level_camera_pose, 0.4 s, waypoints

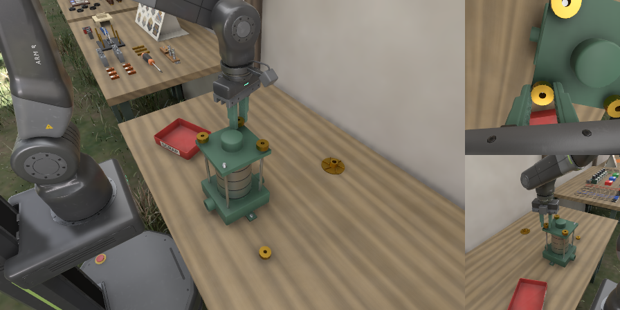R -1 386 521, 0 100 0, -65 0 -76, 26. Camera 604, -3 70 72, 100 4 0
R500597380500600500435500424026

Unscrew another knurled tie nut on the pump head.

R500597380500600500527500404000
